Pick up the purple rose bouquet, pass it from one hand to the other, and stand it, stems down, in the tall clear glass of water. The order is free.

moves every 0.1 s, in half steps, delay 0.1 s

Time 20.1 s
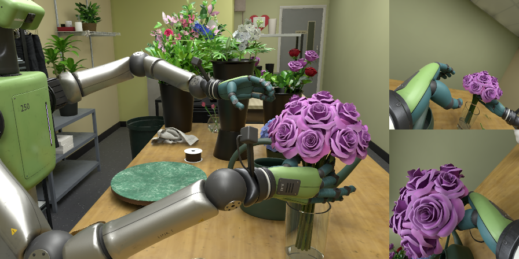C516 R561565412551495586585515450038t511525627i525582628m502574623r484634608l465618592e435594378 L541540469524534409409541492073t511492624i522405625m504405626r488403622l472403606e452522573

R500546498
R500534498
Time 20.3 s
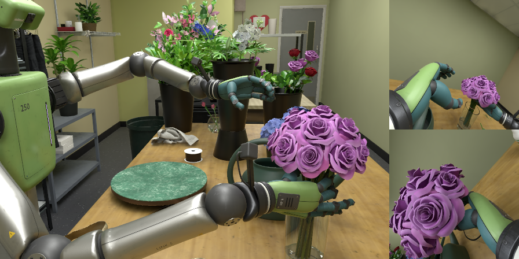C516 R561570411551495586585515450038t511525627i525582628m502574623r484634608l465618592e433596379 L541540469524534409409541492073t511492624i522405625m504405626r488403622l472403606e452522573

R500522500
R500514500
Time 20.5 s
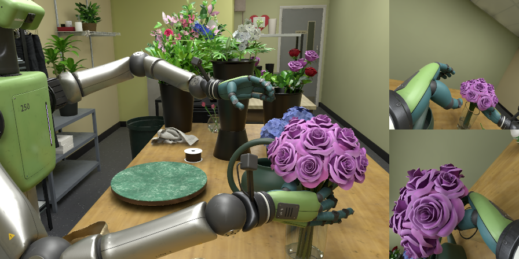C516 R561574411551495586585515450038t511525627i525581628m502574623r484634608l465618592e433597380 L541540469524534409409541492073t511492624i522405625m504405626r488403622l472403606e452521573

R500506500
hold
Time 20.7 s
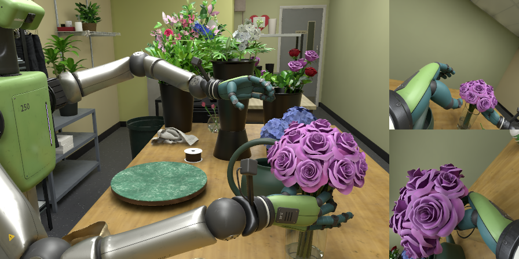C516 R561575411551495586585514450038t512525627i525582628m502574623r484634608l465618592e433597380 L541540469524534409409541492073t511492624i522405625m504405626r488403622l472403606e452521573

hold
Rt495487500i501508500m499513500
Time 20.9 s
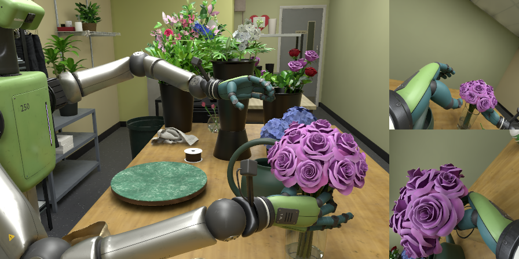C516 R561575411551495586585514450038t512525627i526582628m503574623r484634608l465618592e433597380 L541540469524534409409541492073t511492624i522405625m504405626r488403622l472403606e452521573

Rt493478498i502517498m499517502
Rt492473496i501518497m500517502
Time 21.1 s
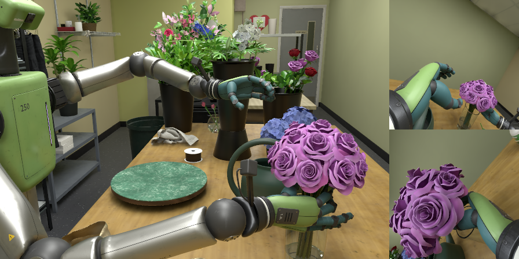C516 R561575411551495586585515450045t510522628i526585628m502578623r484634608l465618592e433597380 L541540469524534409409541492073t511492624i522405625m504405626r488403622l472403606e452521573

R500502500t495471493i499518496m501518500
Rt498480495i497515496m501518499
